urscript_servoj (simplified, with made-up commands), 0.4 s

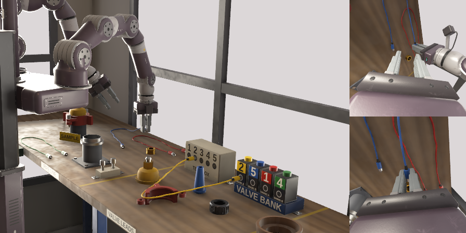R joints -9 56 19 77 0 27 124, 507 -121 80, 1 0 -100, 90 -44 1, 14. L joints -30 0 68 96 -3 -21 -101, 406 -17 194, 51 -32 -80, 54 -60 59, 36. Torso joints 862. Base. Camera -1028 -1565 631, 75 62 -23, 65 -76 3
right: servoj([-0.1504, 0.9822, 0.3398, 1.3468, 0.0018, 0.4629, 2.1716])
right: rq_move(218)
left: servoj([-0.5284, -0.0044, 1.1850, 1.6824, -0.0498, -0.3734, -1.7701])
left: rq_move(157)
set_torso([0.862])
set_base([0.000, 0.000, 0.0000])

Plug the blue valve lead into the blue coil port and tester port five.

right: servoj([-0.0644, 1.0140, 0.2664, 1.3076, -0.0015, 0.5498, 1.9820])
right: rq_move(254)
left: servoj([-0.5497, 0.4399, 0.8864, 1.2364, 0.0638, 0.4800, -1.7818])
set_torso([0.858])
